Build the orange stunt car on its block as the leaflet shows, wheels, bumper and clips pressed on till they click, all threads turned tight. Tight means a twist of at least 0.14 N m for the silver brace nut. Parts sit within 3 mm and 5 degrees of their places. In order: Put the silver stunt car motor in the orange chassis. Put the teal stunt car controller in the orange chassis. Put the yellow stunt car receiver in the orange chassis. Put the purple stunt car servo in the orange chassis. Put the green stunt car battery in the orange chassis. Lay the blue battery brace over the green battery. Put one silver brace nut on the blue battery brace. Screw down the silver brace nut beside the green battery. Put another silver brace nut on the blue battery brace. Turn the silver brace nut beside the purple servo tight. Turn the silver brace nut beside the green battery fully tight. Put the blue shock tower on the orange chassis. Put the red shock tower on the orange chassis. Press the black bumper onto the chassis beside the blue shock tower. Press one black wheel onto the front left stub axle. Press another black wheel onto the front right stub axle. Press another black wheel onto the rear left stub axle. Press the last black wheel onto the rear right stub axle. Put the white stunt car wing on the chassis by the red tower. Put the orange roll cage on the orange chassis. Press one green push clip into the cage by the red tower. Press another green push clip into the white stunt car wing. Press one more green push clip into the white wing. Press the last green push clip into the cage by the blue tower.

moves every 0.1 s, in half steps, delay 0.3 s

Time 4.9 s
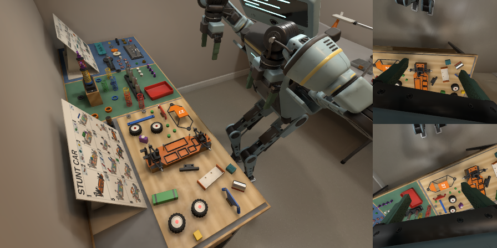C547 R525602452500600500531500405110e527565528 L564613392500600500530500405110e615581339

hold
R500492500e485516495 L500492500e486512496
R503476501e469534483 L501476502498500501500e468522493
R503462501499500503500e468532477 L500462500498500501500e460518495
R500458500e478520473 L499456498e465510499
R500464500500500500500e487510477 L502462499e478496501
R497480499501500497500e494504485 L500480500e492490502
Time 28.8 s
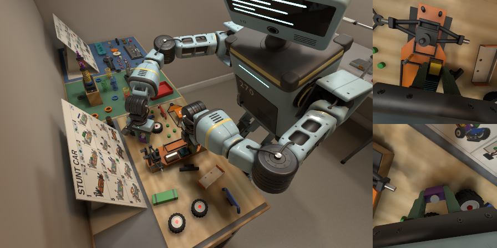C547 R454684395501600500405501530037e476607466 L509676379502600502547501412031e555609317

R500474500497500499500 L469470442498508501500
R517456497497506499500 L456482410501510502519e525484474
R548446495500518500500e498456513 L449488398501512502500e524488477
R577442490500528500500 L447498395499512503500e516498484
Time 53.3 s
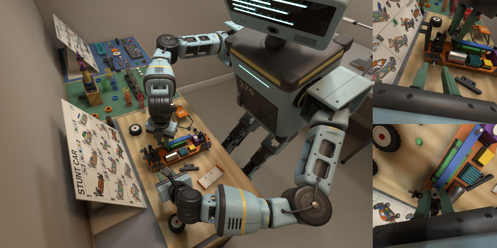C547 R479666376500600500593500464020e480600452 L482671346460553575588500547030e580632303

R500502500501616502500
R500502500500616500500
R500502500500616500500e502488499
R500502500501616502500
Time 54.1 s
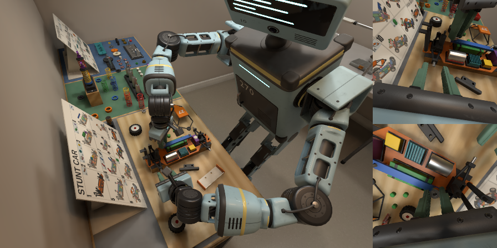C547 R479666376500600500452500412020e481597452 L482670346460553575588500547030e580632303

R500502500500614500500
R500502500500616500500
R500502500500616500500
R500502500500616500500
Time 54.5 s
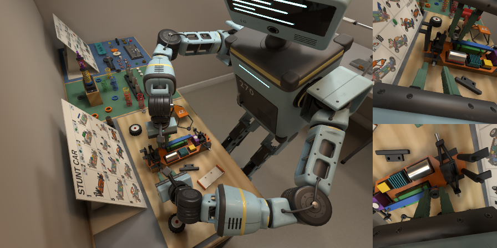C547 R479666376501600500405501470020e481595451 L482671346460553575588500547030e580632303

R500502500500616500500e505482497
R500502500500616500500
R500502500500616500500
R500500500500616500500
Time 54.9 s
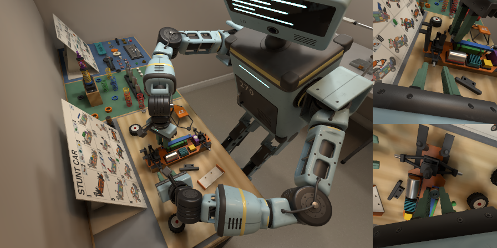C547 R479667376501600500416501555020e481593451 L482670346460553575588500547030e580632303

R500500500500614500500
R500500500500614500500e507480496
R500500500500616500500
R500500500500616500500
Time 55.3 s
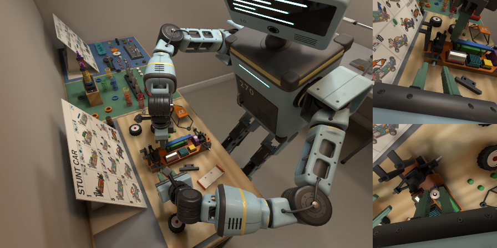C547 R479667376501600500500500600020e483589450 L482671346460553575588500547030e580632303

R500500500501612502500
R500500500501590502500
R500500500500564500512
R500500500500536500500
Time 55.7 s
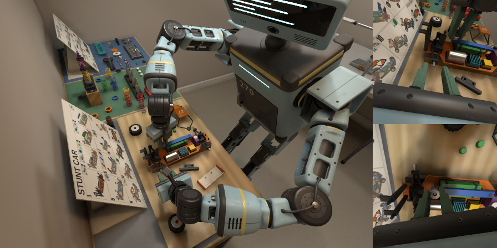C547 R479667376501600500577500564020e484585449 L482670346460553575588500547030e580632303

hold
hold
R500500500500496500500
R502494499500480500500
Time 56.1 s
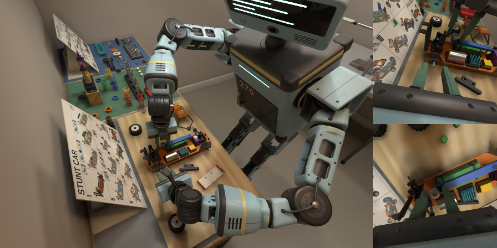C547 R479667376500600500596499528032e485583447 L482670346460553575588500547030e580632303

R501490497500458500500
R499492498500426500500
R500498500500398500500
R500500500500388500500e494512506
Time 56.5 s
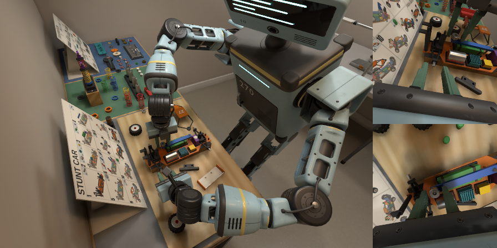C547 R479666376500600500594500534032e485583448 L482670346460553575588500547030e580632303

R500500500500386500500
R500500500500384500500
R500502500500384500500
R500500500500386500500
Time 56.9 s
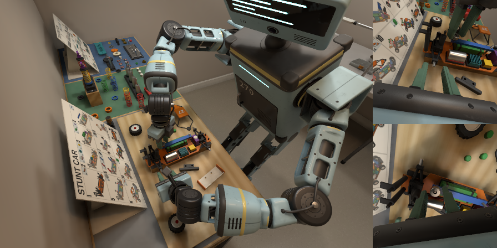C547 R479665376500600500551500586032e484586449 L482671346460553575588500547030e580632303

R500500500502386499500
R500500500500384500500
R500502500500384500500e498508504
R500500500500384500500
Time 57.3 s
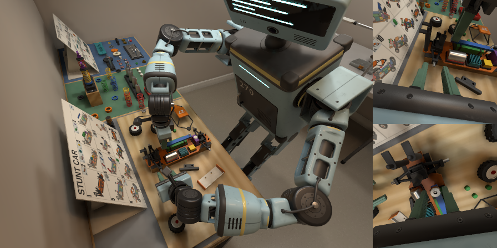C547 R479665376500600500456500590032e482590450 L482670346460553575588500547030e580632303

R500500500500386500500
R500502500500386500500
R500500500502386499500
R500500500502384499500
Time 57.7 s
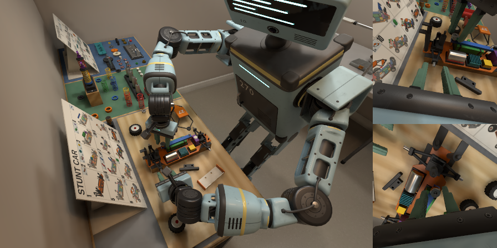C547 R479665376500600500403500523032e482592451 L482670346460553575588500547030e580632303

R500500500499384498500
R500500500499386498500e498506501
R500500500500386500500
R500500500500384500500
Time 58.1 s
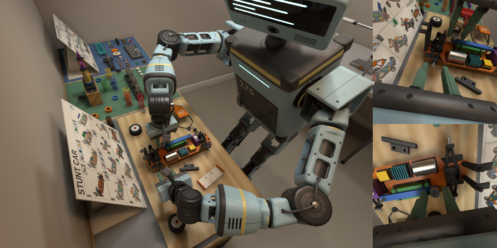C547 R479665376500600501414500450032e481595451 L482671346460553575588500547030e580632303

R500502500500384500500
R500500500500386500500
R500500500500386500500
R500500500500384500500e500502500
